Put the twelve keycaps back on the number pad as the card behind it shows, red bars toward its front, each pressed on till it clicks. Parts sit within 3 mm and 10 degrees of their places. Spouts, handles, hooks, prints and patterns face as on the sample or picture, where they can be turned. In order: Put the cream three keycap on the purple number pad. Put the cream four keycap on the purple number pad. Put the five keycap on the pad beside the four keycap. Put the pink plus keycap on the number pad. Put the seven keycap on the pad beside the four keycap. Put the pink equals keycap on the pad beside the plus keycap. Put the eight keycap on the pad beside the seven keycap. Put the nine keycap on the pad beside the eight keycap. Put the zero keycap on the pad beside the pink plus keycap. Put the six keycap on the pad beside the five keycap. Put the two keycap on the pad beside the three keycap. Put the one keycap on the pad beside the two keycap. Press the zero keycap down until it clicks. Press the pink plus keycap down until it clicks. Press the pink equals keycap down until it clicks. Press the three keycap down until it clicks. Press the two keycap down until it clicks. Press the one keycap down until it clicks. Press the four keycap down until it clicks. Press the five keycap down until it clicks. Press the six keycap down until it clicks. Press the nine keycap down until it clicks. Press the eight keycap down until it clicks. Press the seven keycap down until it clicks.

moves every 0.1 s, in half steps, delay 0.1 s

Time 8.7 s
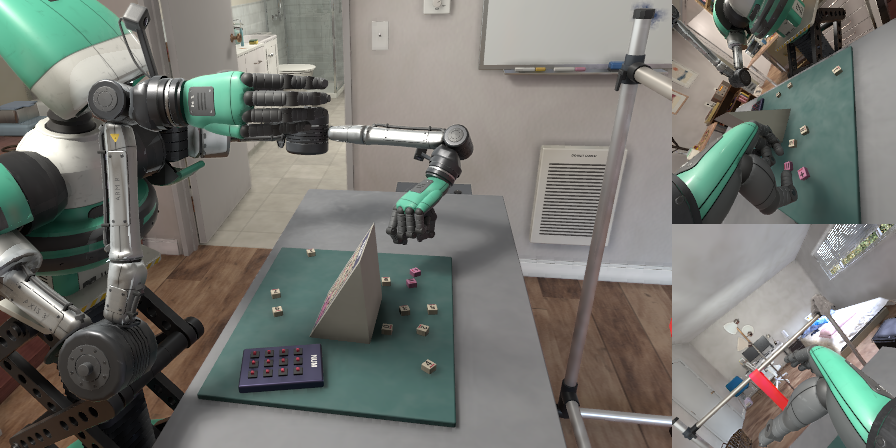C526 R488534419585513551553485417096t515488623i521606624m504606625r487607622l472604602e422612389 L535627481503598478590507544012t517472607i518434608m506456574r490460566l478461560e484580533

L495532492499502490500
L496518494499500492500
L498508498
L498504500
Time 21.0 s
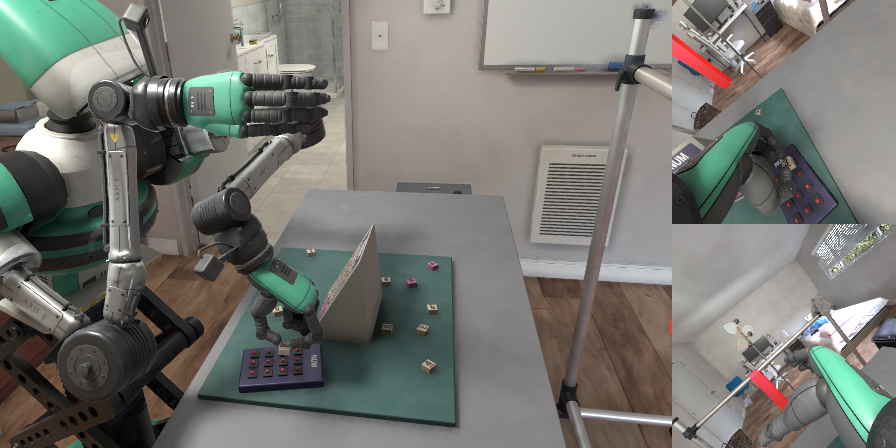C526 R487534419585513551553485416096t515488623i521606624m504606625r487607622l472604602e422612389 L476623404486599501402486513005t517468607i518440608m506456565r490458558l478459552e481562489

L473532506500486502500t500497498
L488530503t500498498i501503498m500500501r500500501l501500501
L496520502m500500502
L500510500r500500502l501501502
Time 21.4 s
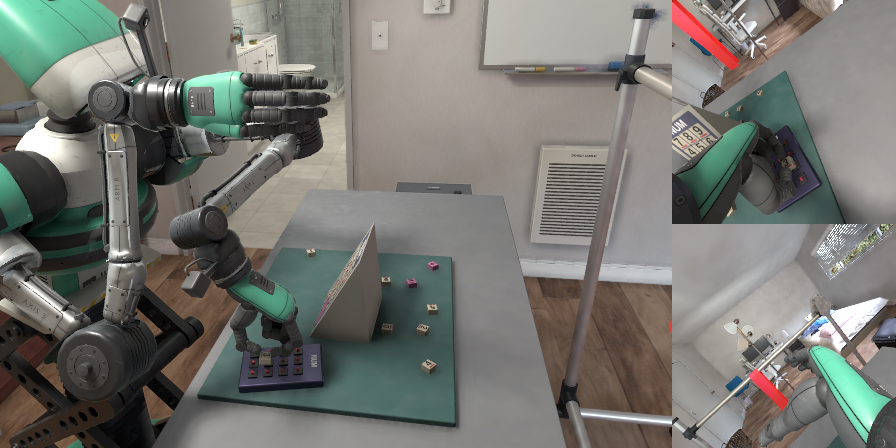C526 R488534419585513551553485416096t515488623i521606624m504606625r487607622l472604602e422612389 L469629406485599499401485501005t517468607i518440608m506456565r490458558l478459552e481565486

Lm500500502
hold
L502500500
hold
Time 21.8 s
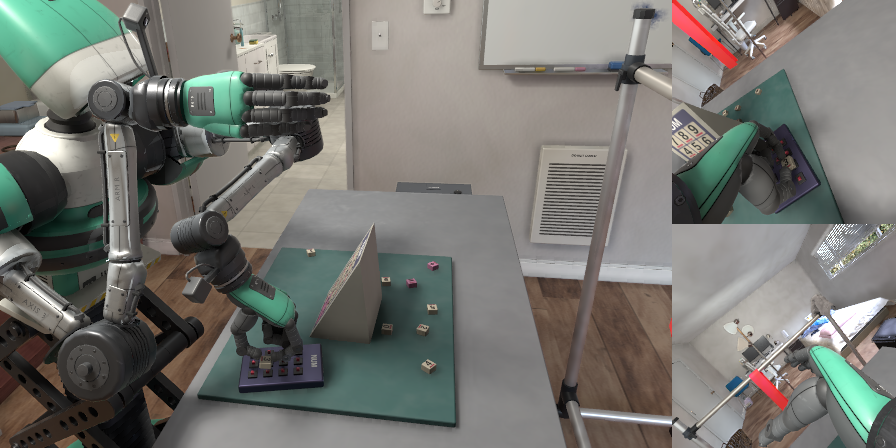C526 R488534419585513551553485416096t515488623i521606624m504606625r487607622l472604602e422612389 L469631406484599499401484501005t517468607i518440608m506456568r490458560l479460554e481566486

hold
hold
L502500502500500498500
L504502504
L504504504500500498500e500494500
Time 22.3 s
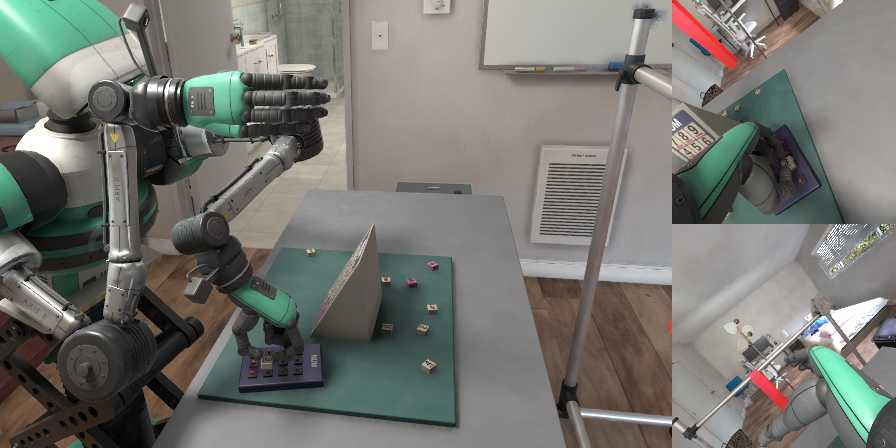C526 R488534419585513551553485416096t515488623i521606624m504606625r487607622l472604602e422612389 L470631406485599499401485501005t517468607i518440608m506456568r490458560l479460554e481566486

L500508502
L498510500
L500512500
L500510500
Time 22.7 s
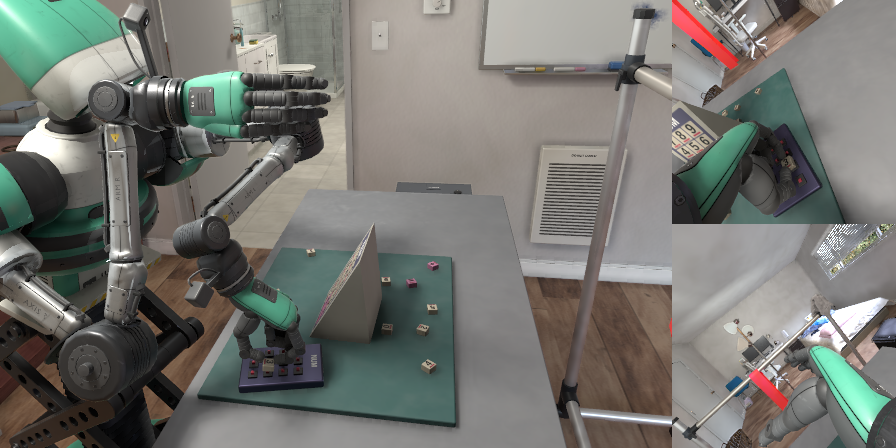C526 R488534419585513551553485416096t515488623i521606624m504606625r487607622l472604602e422612389 L470633406486599500401486501005t517468607i518440608m506456568r490458560l479460554e481565486

L500508500
hold
L500504500
hold
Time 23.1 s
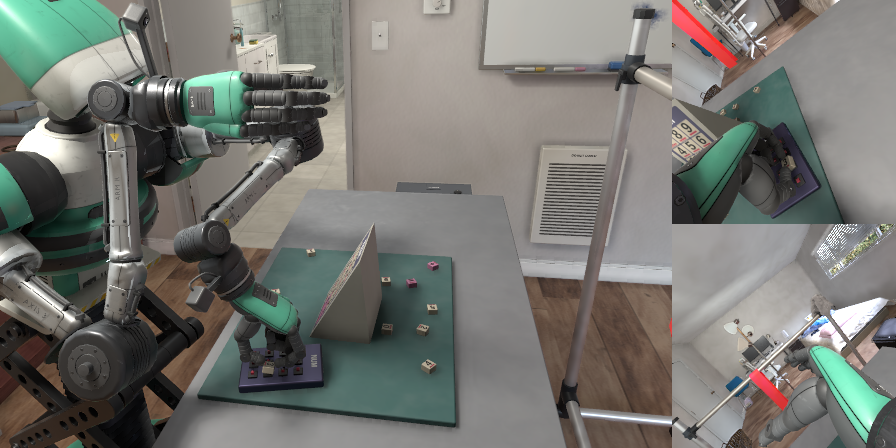C526 R487534420585513551553485416096t515488623i521606624m504606625r487607622l472604602e422612389 L470634406486599499401486501005t517468606i518440608m506456568r490458560l479460554e481566486

hold
Li500504498r500501501l500500501
hold
hold
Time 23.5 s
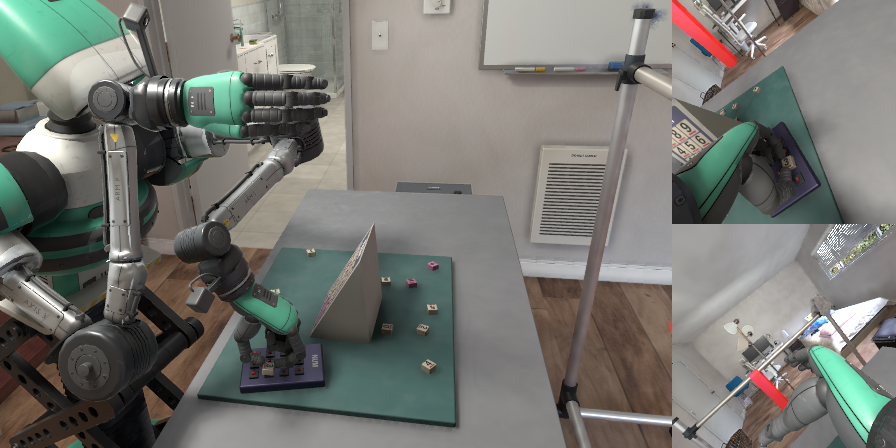C526 R488534419585513551553485416096t515488623i521606624m504606625r487607622l472604602e422612389 L470634406486599499401486501005t517468607i518440608m506456568r490459560l479460555e481566486

L500498500t500499499i500502499
Lt500500499i501500500r500499499l500500499
L500496500t500501500i500499500
L500492500t500502500i500498500
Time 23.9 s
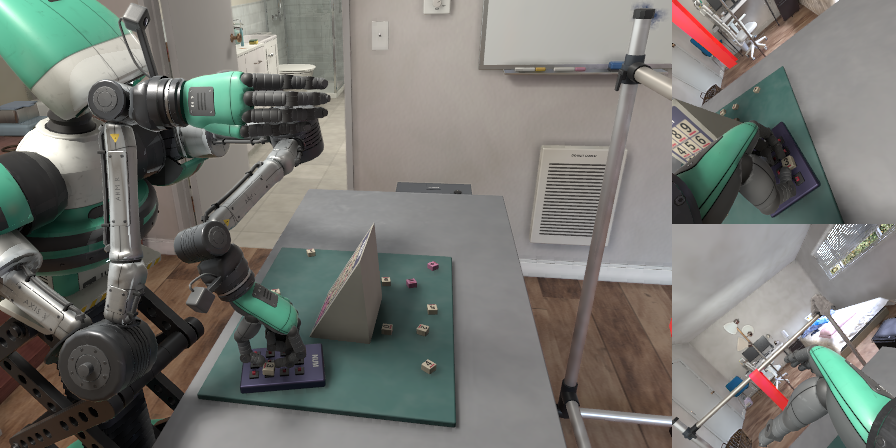C526 R488534419585513551553485416096t515488623i521606624m504606625r487607622l472604602e422612389 L470634406486599500401486501005t517468606i518440608m506456568r490459560l478460555e481566486

L500488500t500503500i500497500
L500482500t500505500i499494500m500500503r500500502l500500502
L504472500m500501504l501501504
L512464497500496498500t500502500m500501505r500500503
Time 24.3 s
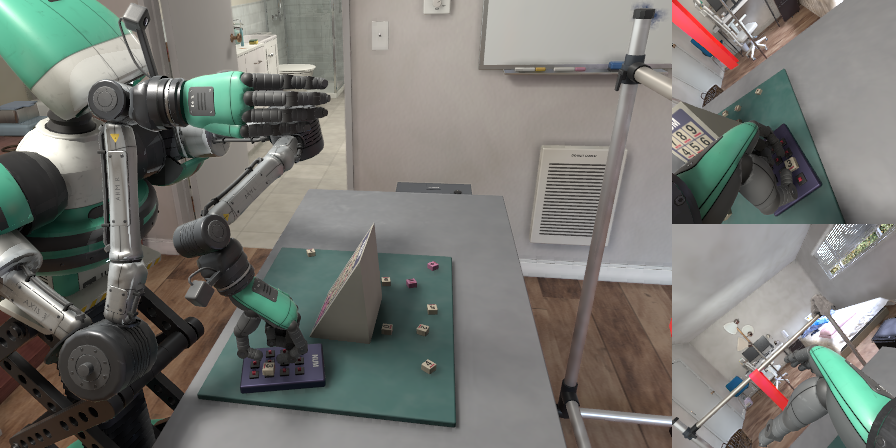C526 R488534419585513551553485416096t515488623i521606624m504606625r487607622l472604602e422612389 L470631406486599499401486501011t517472606i518435608m506456569r490458561l478460555e481565486

L539472489500488496500
L566486481500482496500m500500502r500500502l500500502e493492487
L588498478500480496500r500500502e493498485
L596500479500478494500m500500501e491504479
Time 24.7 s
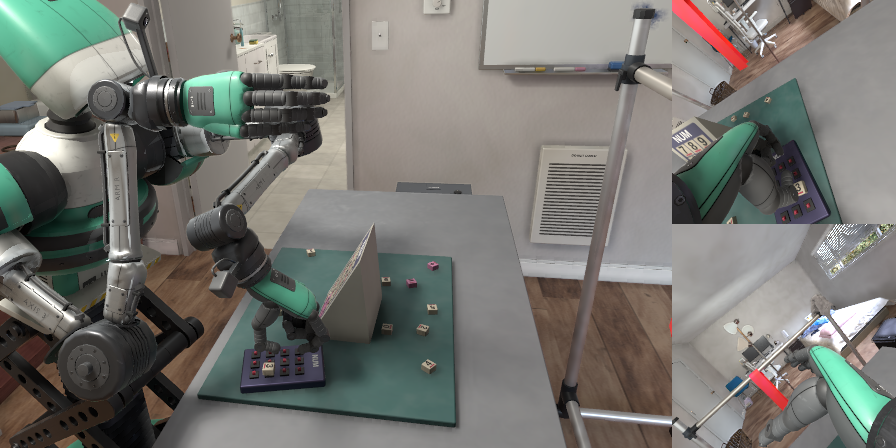C526 R487534419585513551553485416096t515488623i521606624m504606625r487607622l472604602e422612389 L480627404488599499401488492013t517473606i517433608m506457573r490458564l479461559e480563486

L599504485503476492500r500501501e490510475
L601502493503476492500r500501501e490510475
L600504503501476492500e491510479
L601506513501476492500r500501501
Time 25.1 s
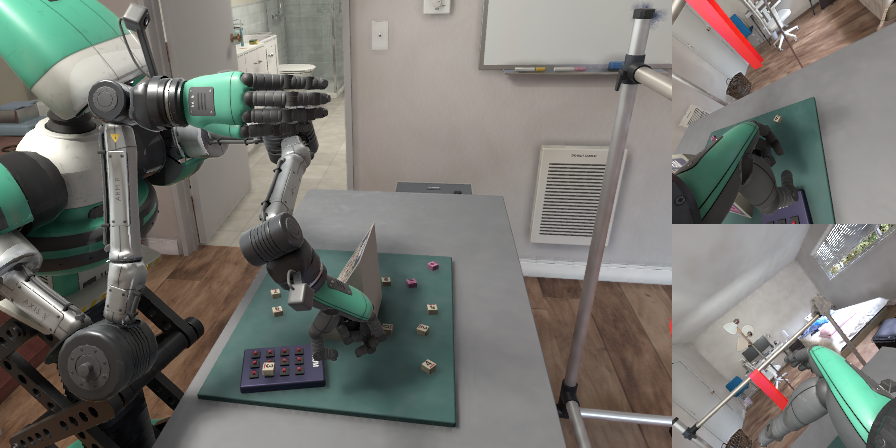C526 R488534419585513551553485416096t515488623i521606624m504606625r487607622l472604602e422612389 L501627401492600499404492475013t517473606i517433608m506457574r490459565l479461559e478565481

L598506525501476492500
L594508533503476492500
L582510532503478492500
L568512527502482494500
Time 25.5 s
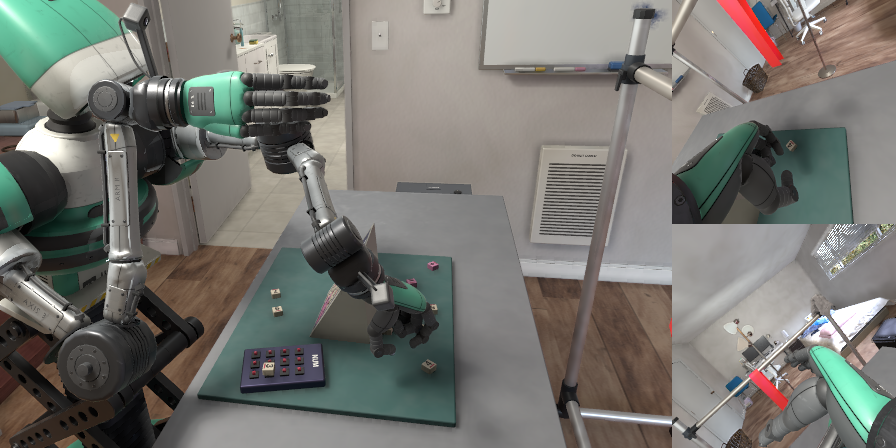C526 R488534419585513551553485416096t515488623i521606624m504606625r487607622l472604602e422612389 L522629406497600499409497458013t517473606i517433608m506457574r490460566l479461559e477568478

L547518519502488496500
L529520510500492496500
L514520505
L504514502
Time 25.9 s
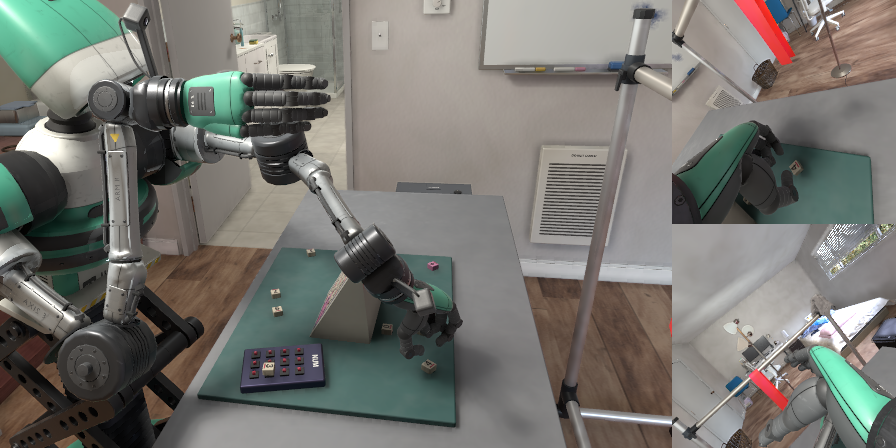C526 R488534419585513551553485416096t515488623i521606624m504606625r487607622l472604602e422612389 L531633409499600500413499451013t517473606i517433608m506457574r490460566l479461559e475572475

L500508500
L498504500
hold
hold
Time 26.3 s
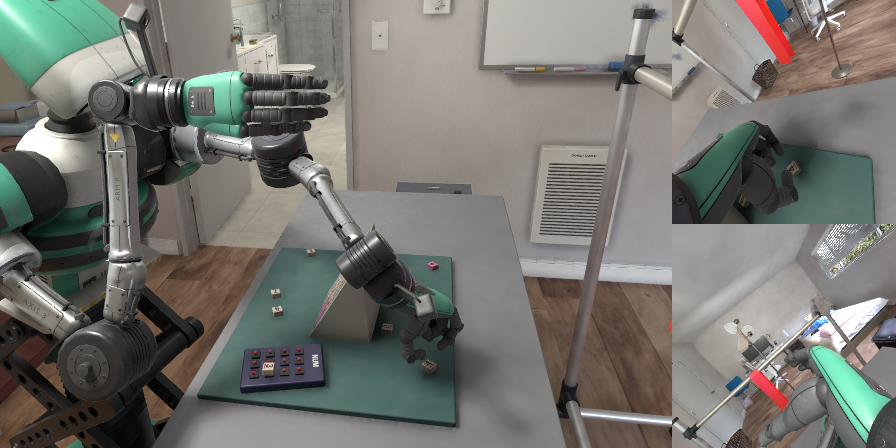C526 R488534419585513551553485416096t515488623i521606624m504606625r487607622l472604602e422612389 L531635409500600500413500451013t517473606i517433608m506457574r490460566l479461559e475573475

hold
L496510500
L494522500
L494526500
L498520500
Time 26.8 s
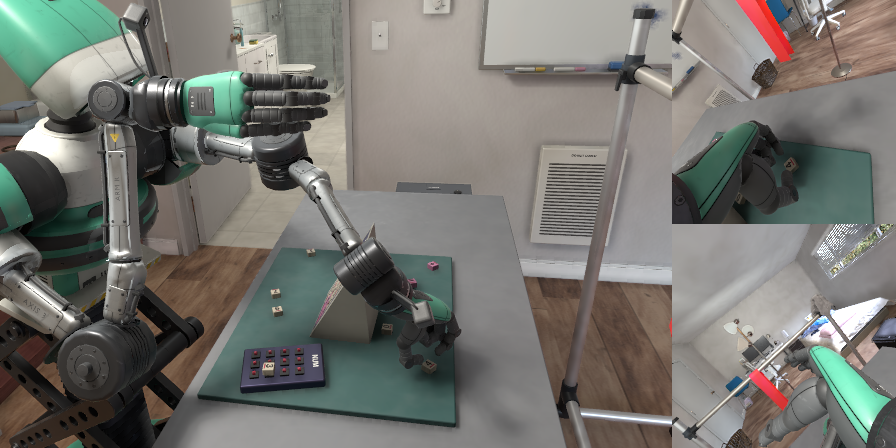C526 R488534419585513551553485416096t515488623i521606624m504606625r487607622l472604602e422612389 L530638409499600500413499451013t517473606i517433608m506457574r490460566l479461559e475574475

L500512500
L500506500
hold
hold
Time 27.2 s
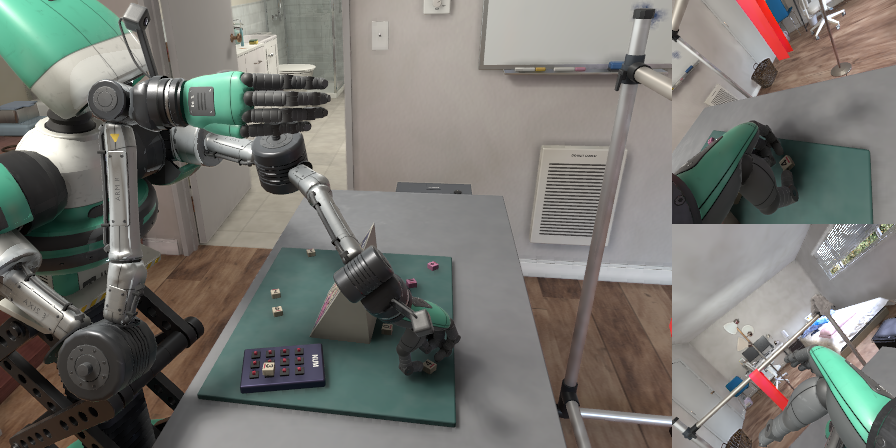C526 R488534419585513551553485416096t515488623i521606624m504606625r487607622l472604602e422612389 L530640409500600500413500451013t517473606i517433608m506457574r490460566l479461559e475576475

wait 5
Lt500495500i501505500
hold
Li501505500
Li500505500
Lt500499500i500505500
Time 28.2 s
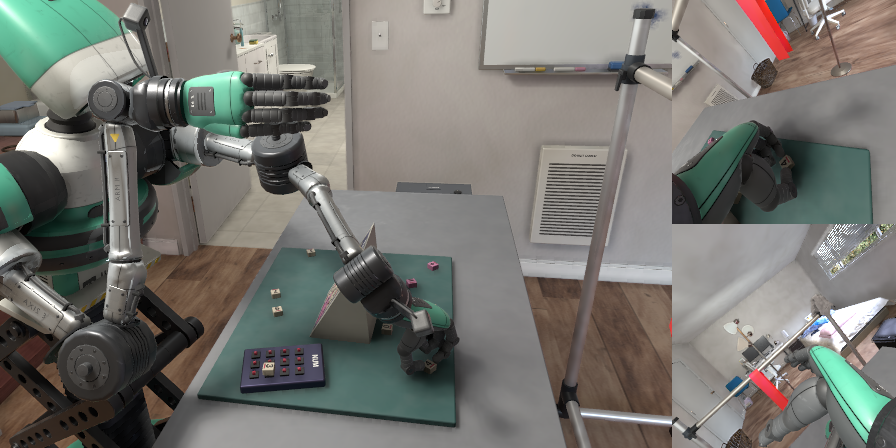C526 R488534419585513551553485416096t515488623i521606624m504606625r487607622l472604602e422612389 L530640409500600500413500451006t518469606i518438608m506457574r490460566l479461559e475576475

Lt500503500i500501500
Lt500500499i500502498m500500499r500500499l500500499
L498500500t501498498i501502497m500500497r500500497l501500497
L498496500t501495499i501505498
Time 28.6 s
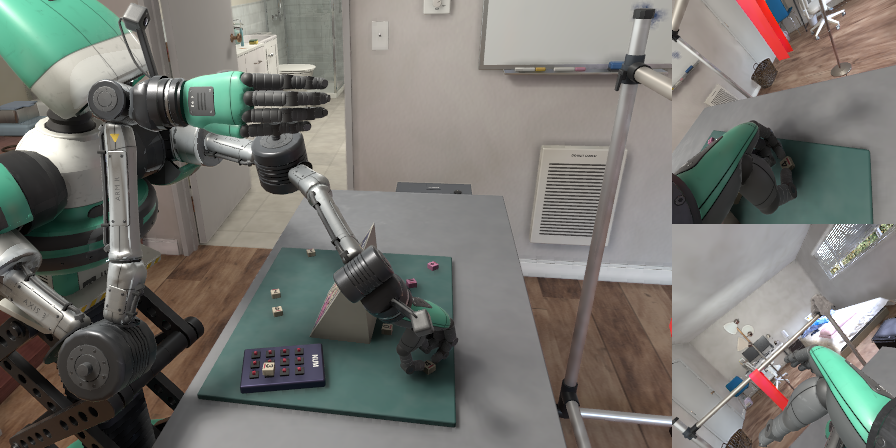C526 R488534419585513551553485416096t515488623i521606624m504606625r487607622l472604602e422612389 L530640409500600500413500451006t517470606i518440608m507457574r490460566l479461559e475576475

L500488500t500496499m500500497r500500497
L500478500500502500500m500500497r500500497l500500498
L498466500500506500500m500500497l500500498
L494466500500512500500m500500497r500500497l500500498
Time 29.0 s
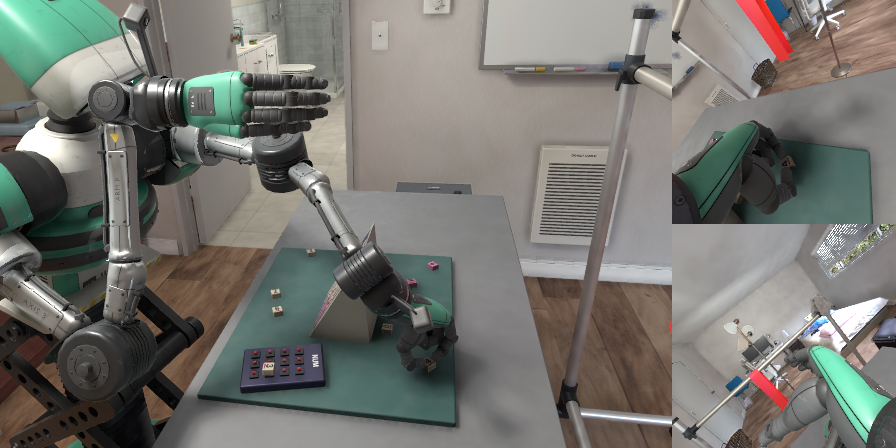C526 R488534419585513551553485416096t515488623i521606624m504606625r487607622l472604602e422612389 L530638409500600500413500451005t518469607i518441608m507457570r490460562l479461556e475575475

L484474497500520500500m500500497l500499498
L474486494500528502500
L468488494500534502500m500499498r500499498l500499498
L462488493500536500500
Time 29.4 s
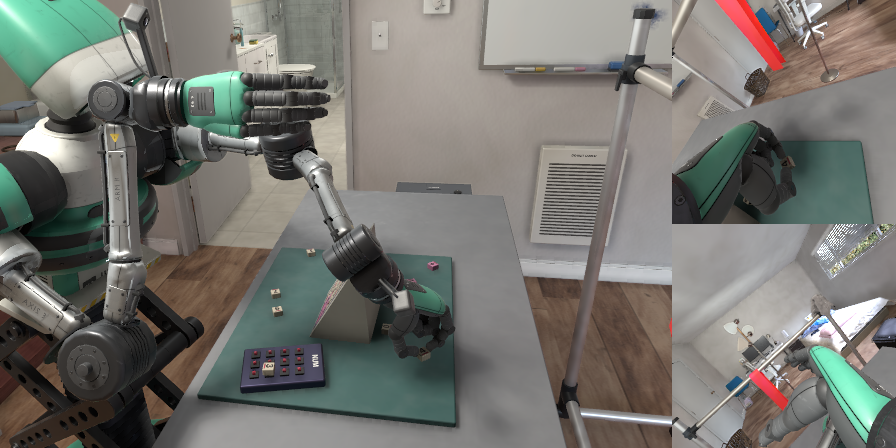C526 R488534419585513551553485417096t515488623i521606624m504606625r487607622l472604602e422612389 L527633408499600500407499464004t517468607i518441608m507457566r491460559l479460554e478571481

L461490491500538500500
L461490491500540500500m500499499r499499499l500499499
L461492491500540502500
L460492493500540502500
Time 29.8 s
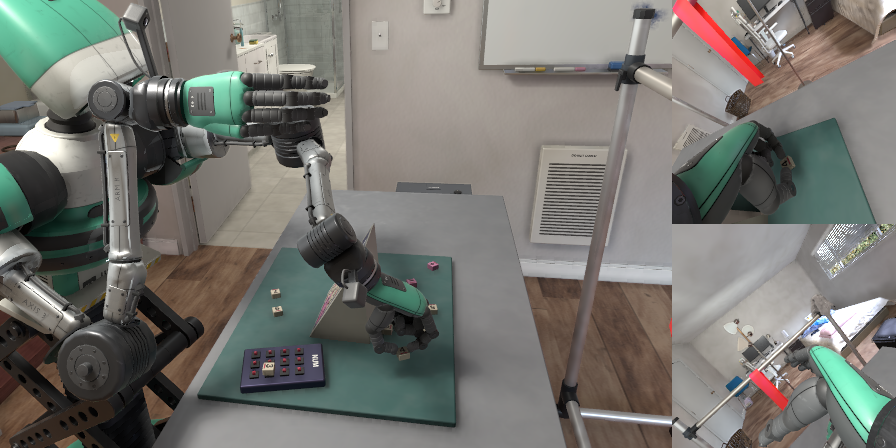C526 R488534419585513551553485417096t515488623i521606624m504606625r487607622l472604602e422612389 L519631407500600500400500491005t517468607i518441608m507456565r490459558l478459552e482568489

L460492493500540500500
L460492495500538500500
L460492497500538500500
L460494499500540502500e508490533
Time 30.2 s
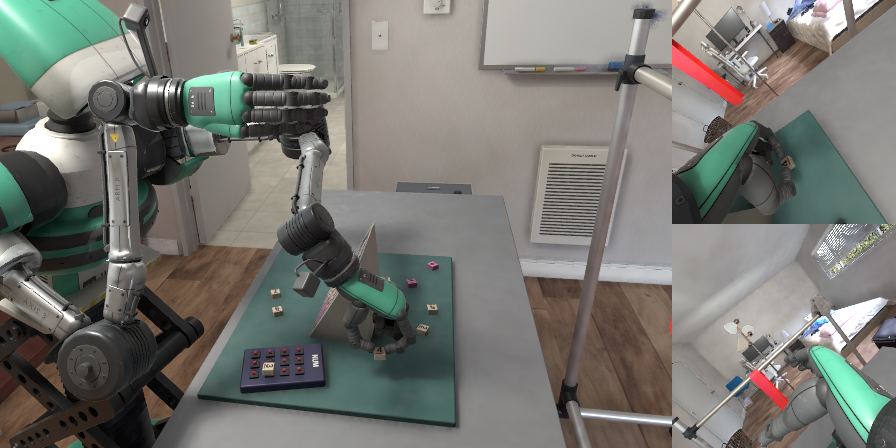C526 R488534419585513551553485417096t515488623i521606624m504606625r487607622l472604602e422612389 L511629405500600500402500519005t517468607i518441608m507455565r490459557l478459552e484567496

L462494501500540502500e506490532
L462496503500540502500e506494534
L462492503498540500500
L461496507498538500500
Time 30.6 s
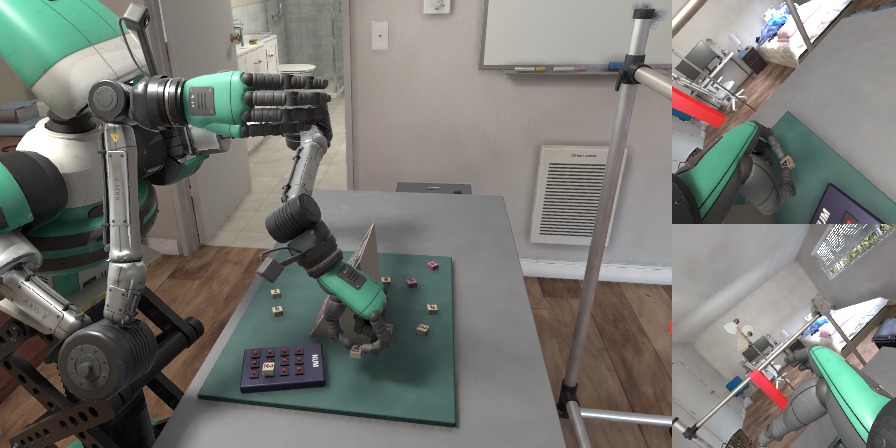C526 R488534419585513551553485417096t515488623i521606624m504606625r487607622l472604602e422612389 L503627405500600500412500547005t517468607i518441608m507455565r490459557l478459552e485565502

L465494508500538500500
L465496510500540502500
L463496511500540502500
L463496515500538500500e501498536
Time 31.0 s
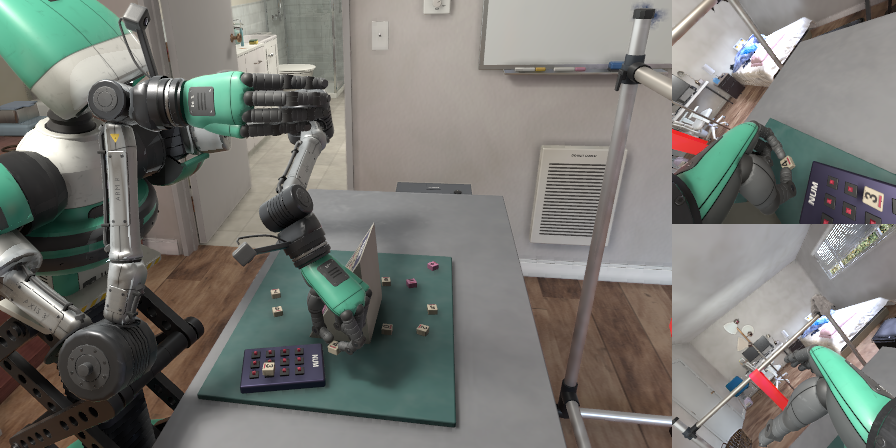C526 R488534419585513551553485417096t515488623i521606624m504606625r487607622l472604602e422612389 L495627407500600500429500570005t517468607i518441608m507455565r490459557l478459552e486565510

L465498518500538500500e500494532
L465498518500540502500
L465498518500540502500
L465500518500540500500
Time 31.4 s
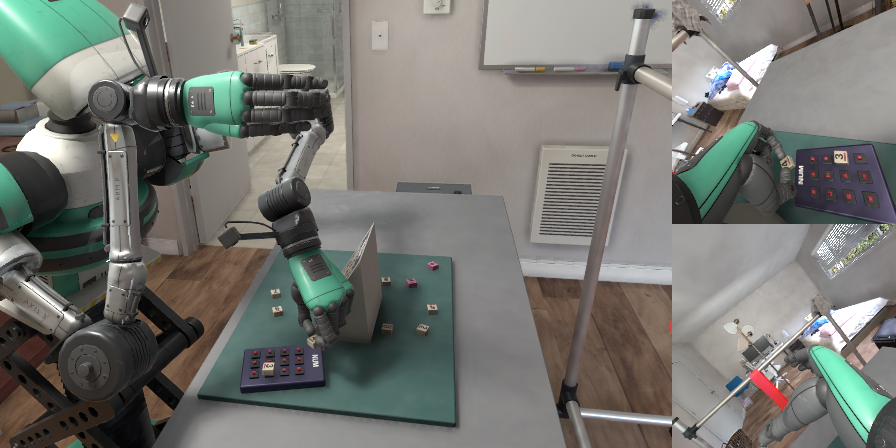C526 R488534419585513551553485417096t515488623i521606624m504606625r487607622l472604602e422612389 L488626410500600500451500587005t517468607i518441608m507455565r490459557l478459552e486565517

L465500518500538500500
L467500518500538502500
L469502518500536502500
L473506514500530500500e499502516
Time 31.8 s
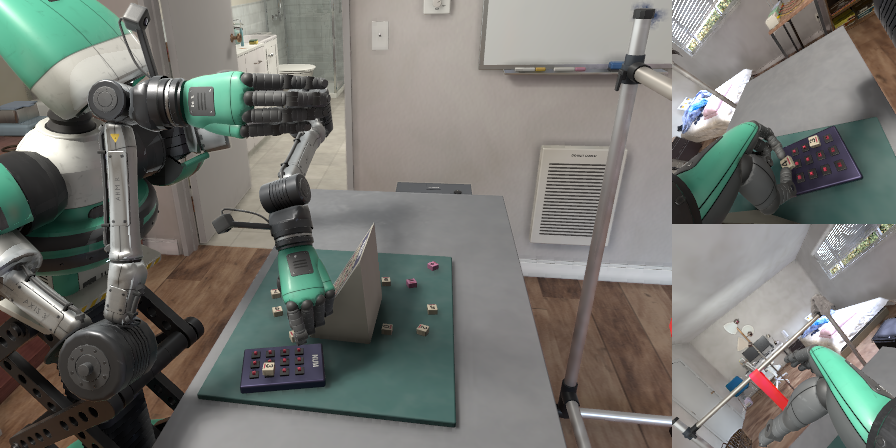C526 R488534419585513551553485417096t515488623i521606624m504606625r487607622l472604602e422612389 L480626414500600500478500598005t517468607i518441608m507455565r490459557l478459552e486566522

L479512511500522500500e499502508
L487516507500514500500
L494516504
L498514502
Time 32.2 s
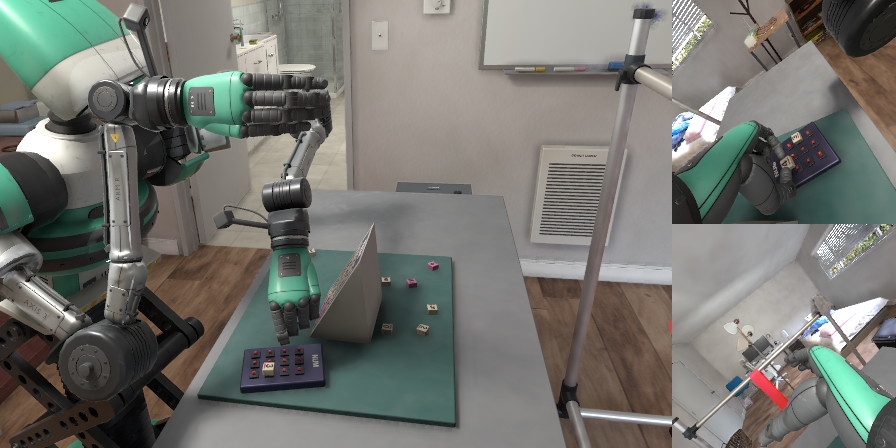C526 R488534419585513551553485416096t515488623i521606624m504606625r487607622l472604602e422612389 L476628417500600499495501600005t517468607i518441608m507455565r490459557l478459552e486567525

L500508500
hold
L500500500
hold
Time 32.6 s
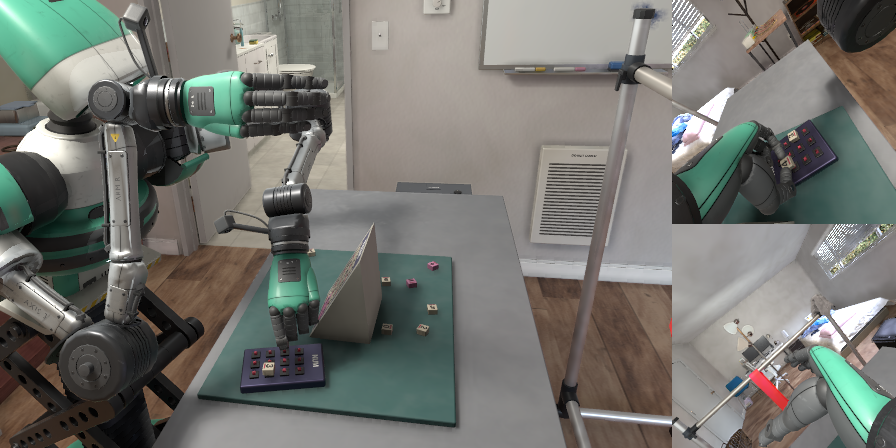C526 R488534419585513551553485416096t515488623i521606624m504606625r487607622l472604602e422612389 L476630417500600499495501600005t517468607i518441608m507455565r490459557l478459552e486568524

hold
L500504500504508502500
L500510498508514505500
L500514498506510504500
L500512498
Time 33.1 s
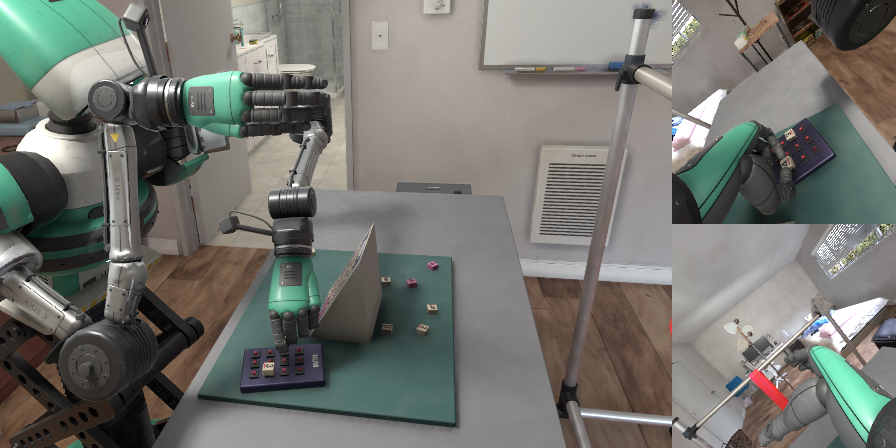C526 R488534419585513551553485416096t515488623i521606624m504606625r487607622l472604602e422612389 L476632417498600503502497600005t517468607i518441608m507455565r490459557l478459552e486569523

L500510500
L498508500
hold
L500502500
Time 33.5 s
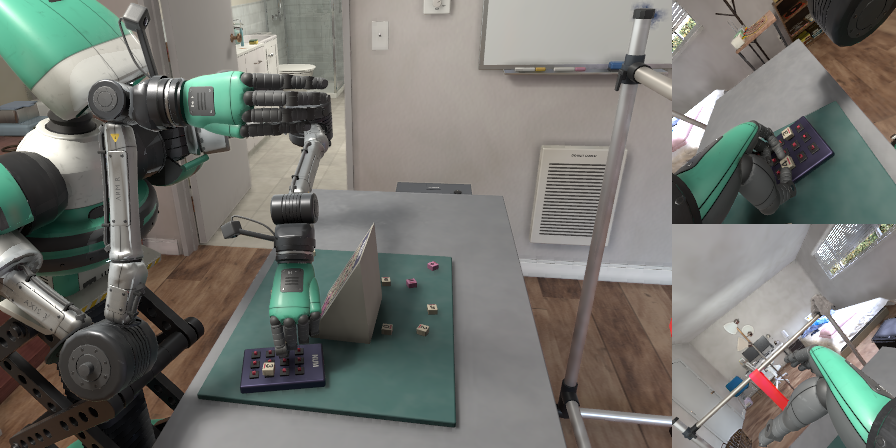C526 R488534420585513551553485416096t515488623i521606624m504606625r487607622l472604602e422612389 L476634416498600503502497600005t517468607i518441608m507455565r490459557l478459552e486570522

hold
L500500502
hold
hold
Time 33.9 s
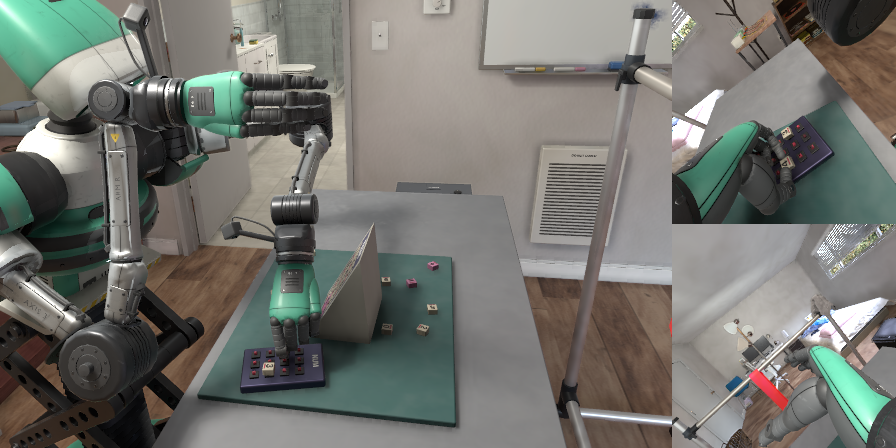C526 R488534419585513551553485416096t515488623i521606624m504606625r487607622l472604602e422612389 L476634417498600503502497600005t517468607i518440608m507455565r490459557l478459552e486570522

Li500503499r500499500
L500496500t500499499i500501499
L500494500t500501500i500499500r500501500
L500492500t500502500i500499500r500501500
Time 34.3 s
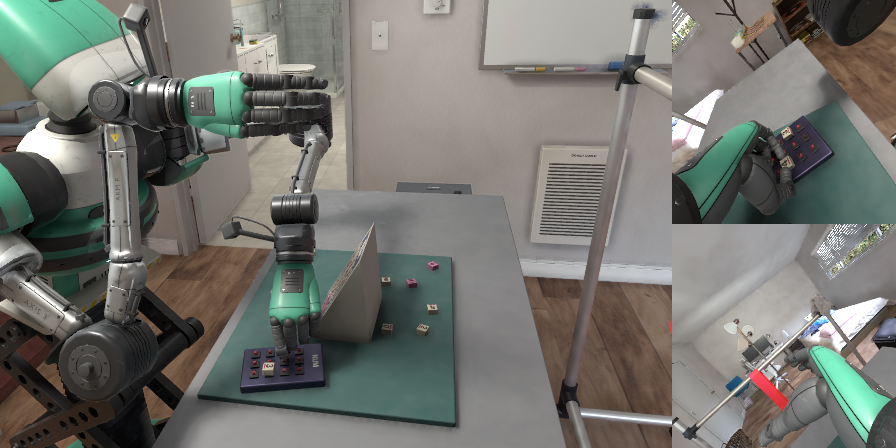C526 R488534419585513551553485416096t515488623i521606624m504606625r487607622l472604602e422612389 L476634417498600503502497600005t517468607i518440608m507455565r490458557l478459552e486570522

L498488500t500503501i500498500
L498482500t500504500i500495500m500500501r500500501l500500501
L500466500i499494500m500501505r500500502
L506454496m500500506r500501506l501502505e498476500
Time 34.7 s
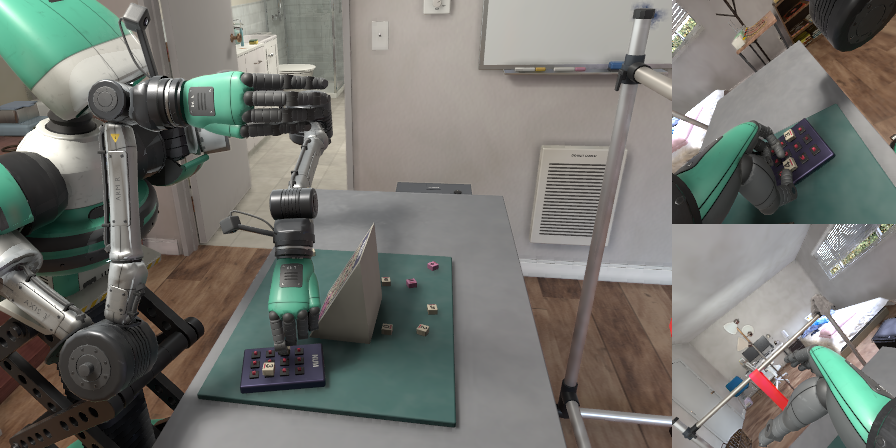C526 R488534419585513551553485416096t515488623i521606624m504606625r487607622l472604602e422612389 L476631417497600503502497600011t517472607i518437608m507455565r490459558l478459552e486569523

L531456486502500502500m500500506l500501504
L558466474500502504500i500500499m500501505r500500503
L581480466500502506500r500500502l500500502
L593490460500500506500t500499500r500500502
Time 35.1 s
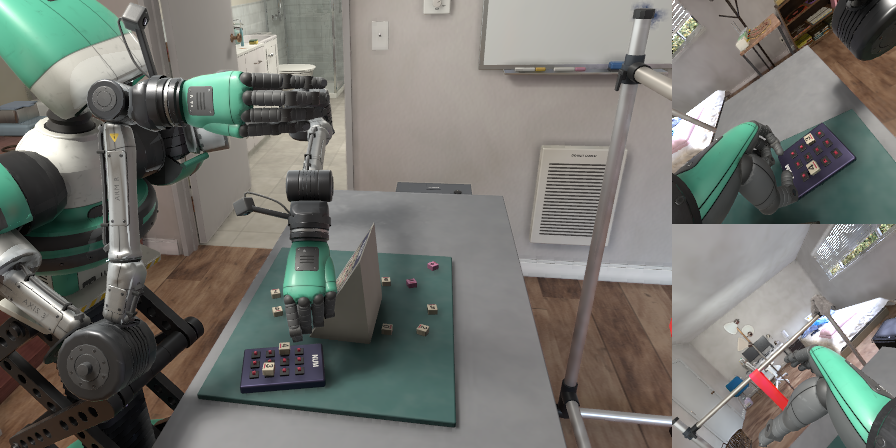C526 R487534419585513551553485416096t515488623i521606624m504606625r487607622l472604602e422612389 L484623413496600503503497600013t518473607i517434608m507456573r490460563l478460556e486566521

L599496459500500506500m500500501l500500502e502516440
L599498461500500504500r500500502l500500502e499516436
L602498469498500504500e495520433
L603500483498500506500e491522433
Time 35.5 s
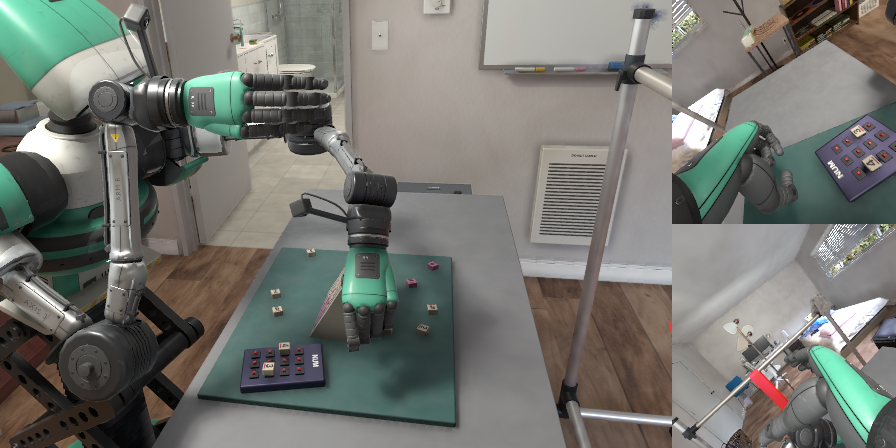C526 R488534419585513551553485416096t515488623i521606624m504606625r487607622l472604602e422612389 L504622404491600503503497600012t518472607i517434607m507457574r490460565l478460559e486570509

L602502509497500508500l501501500e490518447
L596504537499500508500l501501500
L582506564500500506500
L564506581500500506500
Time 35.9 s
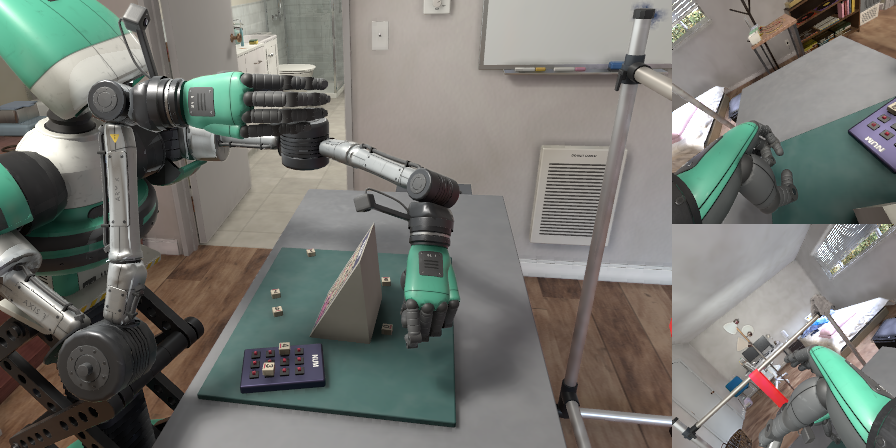C526 R488535419585513551553485416096t515488623i521606624m504606625r487607622l472604602e422612389 L522623406485599502504498600011t518472607i517434607m507457574r490460566l479461559e484574497

L549508596500500506500
L537508601500500506500
L531512602500500506500e507506565
L527514598499500508500e504504556
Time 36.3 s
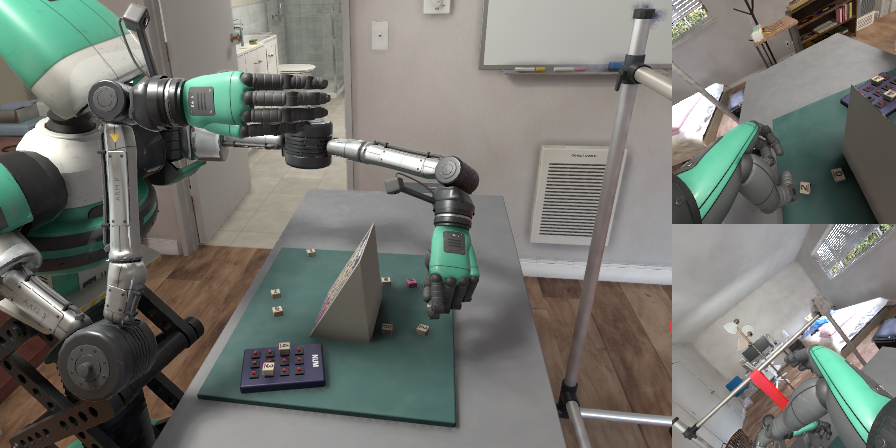C526 R488534419585513551553485417096t515488623i521606624m504606625r487607622l472604602e422612389 L534624427480598501504500600011t518472607i517434607m507457574r490460566l479461559e486577505

L524520588e503508544
L519526572500502504500
L513530545500502504500
L504534522
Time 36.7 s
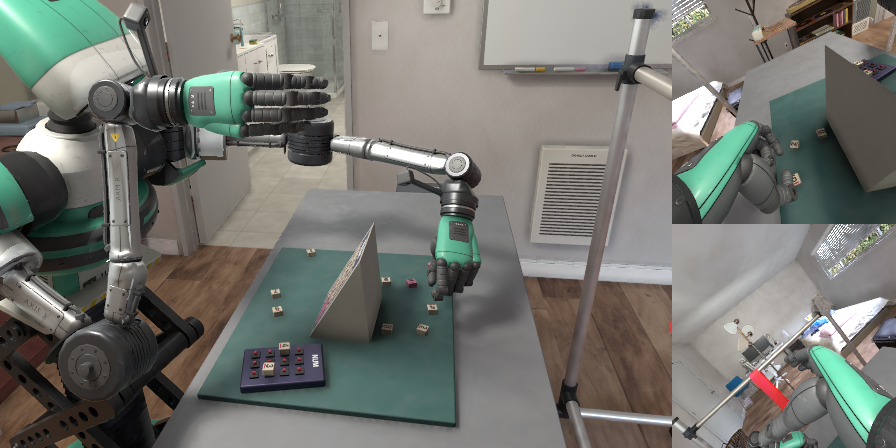C526 R488534420585513551553485417096t515488623i521606624m504606625r487607622l472604602e422612389 L539628443477597501505501600011t518472607i517434607m507457574r490460566l479461559e486579515

L502528506
L500518502
L500508500
hold
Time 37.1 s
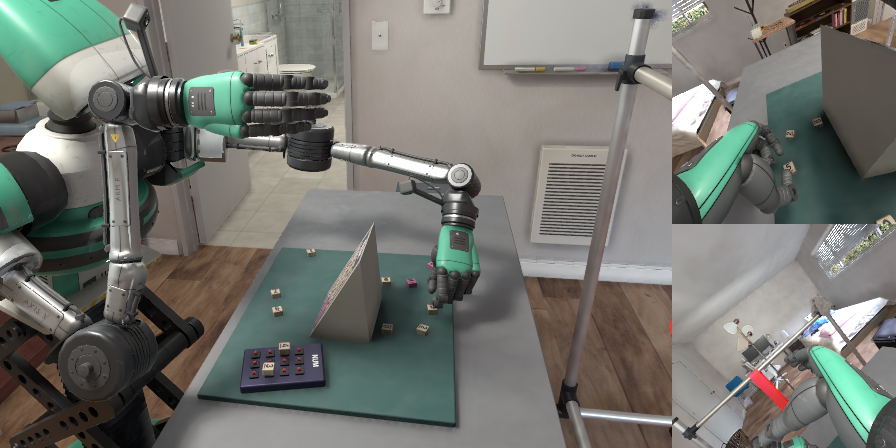C526 R488534419585513551553485416096t515488623i521606624m504606625r487607622l472604602e422612389 L539635446475597501505501600011t518472607i517434607m507457574r490460566l479461559e486582514

L500500498
hold
hold
hold
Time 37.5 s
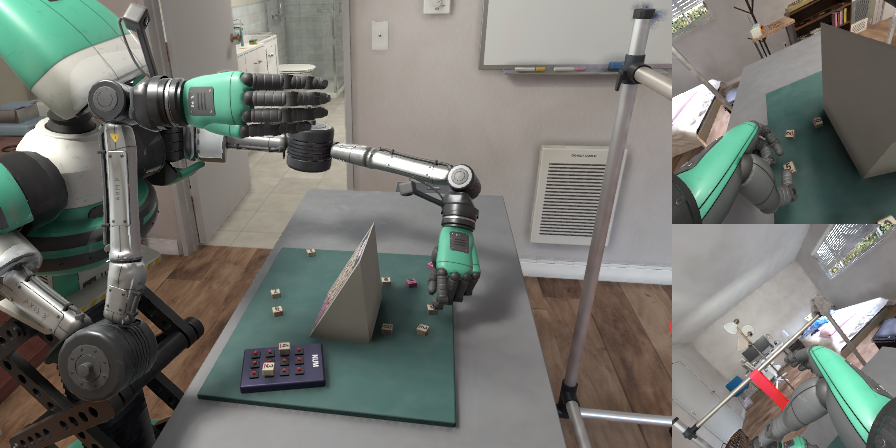C526 R488534419585513551553485416096t515488623i521606624m504606625r487607622l472604602e422612389 L540635446476597501505500600011t518472607i517434607m507457574r490460566l479461559e486582514

L498508500
L498516500
L500522500
L500520500
L498514500
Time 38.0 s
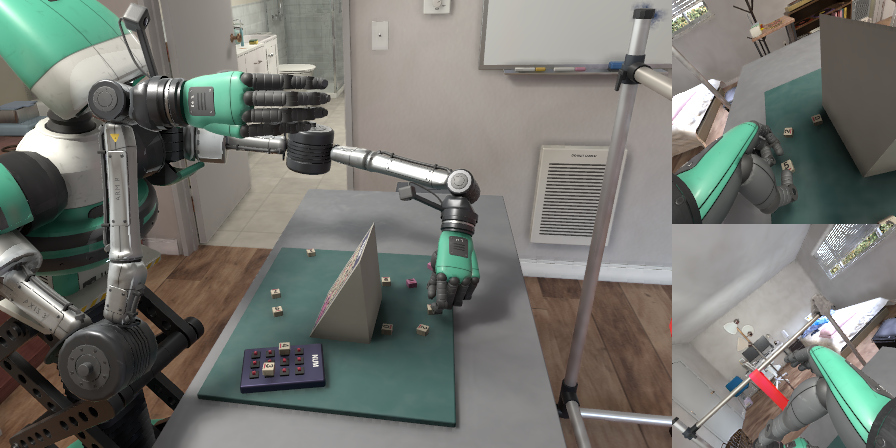C526 R488534419585513551553485416096t515488623i521606624m504606625r487607622l472604602e422612389 L539638446476597501505501600011t518472607i517434607m507457574r490460566l479461559e486583513

L500506500
hold
hold
hold
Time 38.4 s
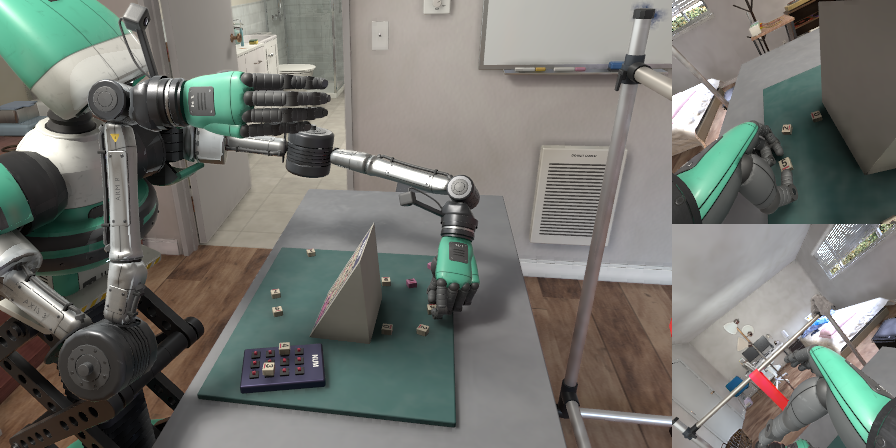C526 R488534419585513551553485416096t515488623i521606624m504606625r487607622l472604602e422612389 L539640446476597501505501600011t518472607i517434607m507457574r490460566l479461559e486584513

Lt500495499i500505500
hold
Lt500496500
Lt500498500i501505500
Li501505500
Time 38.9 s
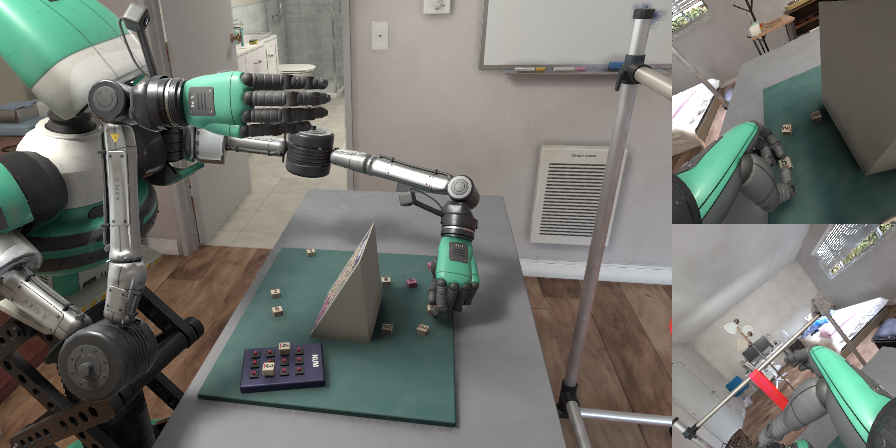C526 R488534419585513551553485416096t515488623i521606624m504606625r487607622l472604602e422612389 L539640446476597501505501600005t518468606i518438608m507457574r490460566l479461559e486584513

Lt500502500i500501500
Lt500500498i500501498m500500499r500500499
Lt500498498i500502498m500500497r500500497l500500497
L500496500t501496498i501504498l501500497
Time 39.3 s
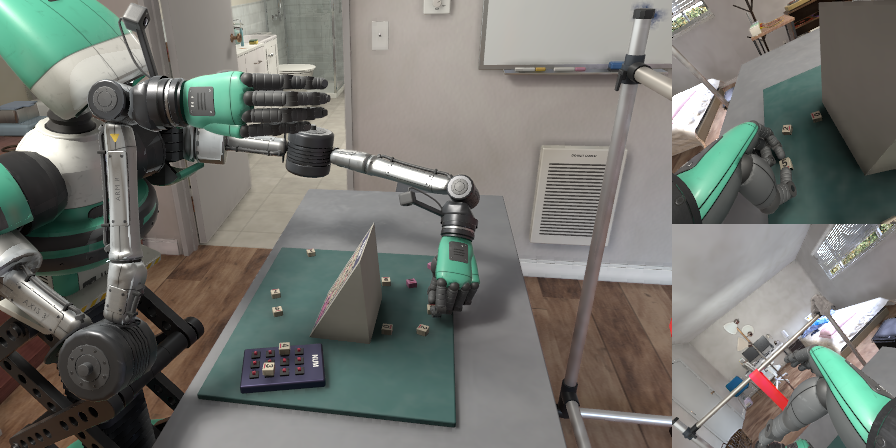C526 R488534419585513551553485416096t515488623i521606624m504606625r487607622l472604602e422612389 L539640446476597501505500600005t518469606i518440608m507457574r490460566l479461559e486584513

L498490500m500500497r500500497
L498478500t500497499m500500497r500500497l501499498
L500464502500498500500m500500497l500500498
L500446500m500500497r500500497l500500498
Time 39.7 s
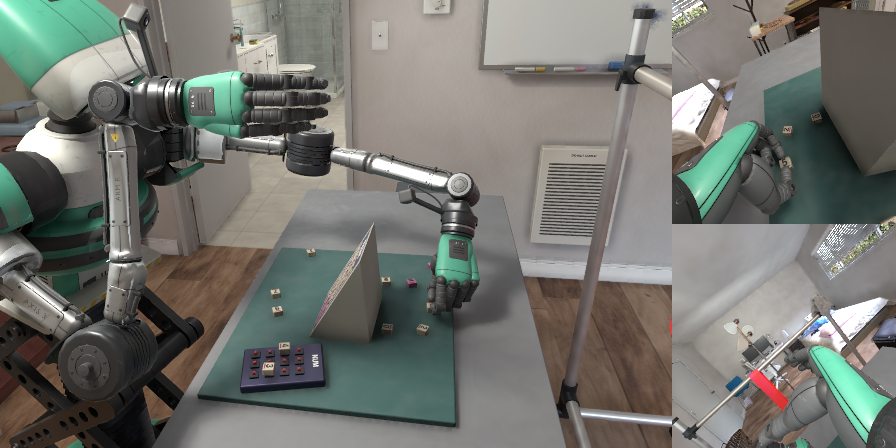C526 R488534419585513551553485416096t515488623i521606624m504606625r487607622l472604602e422612389 L539638446476597501505500600004t518468606i519440608m507457570r490460562l479461556e486583513

L498432498500496500500m500500497r500499497l500500498e503466516
L491426483500488500500e502464526
L479432460500474500500m500499498l500499499e502468534
L468444442500466500500e500474534
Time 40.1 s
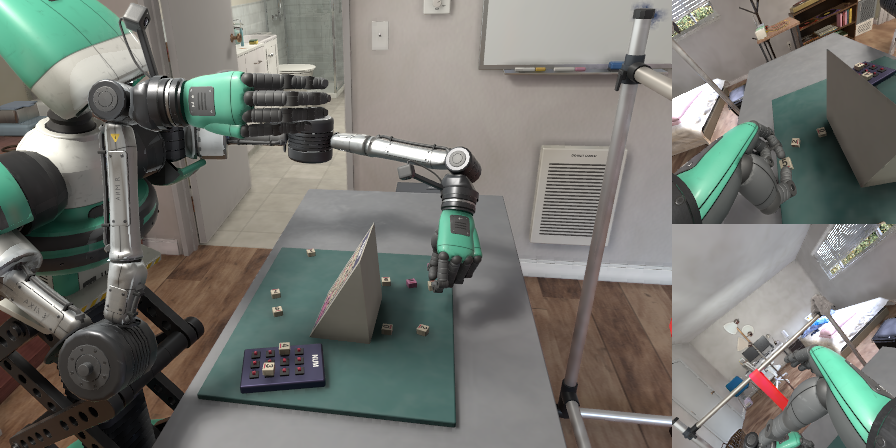C526 R488534419585513551553485417096t515488623i521606624m504606625r487607622l472604602e422612389 L539625445476597500500500600004t518468607i519440607m507456566r490460559l479460553e486577517

L463454431500462500500m500499498r500499499l500499499e498474526
L461466429500462502500e497478514
L463472427498460502500e500476502
L463476429498460500500e498472498
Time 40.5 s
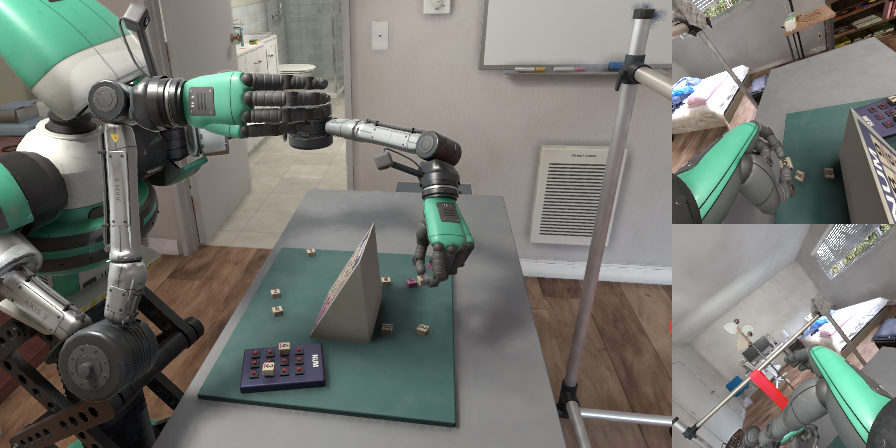C526 R488534419585513551553485417096t515488623i521606624m504606625r487607622l472604602e422612389 L532615431476597494475499597005t518468607i519440607m507455564r490459558l478459552e486572522

L459482433500460500500e499470492
L456480439500460500500e499466488
L454486447500460500500e497462490
L451488454498460500500
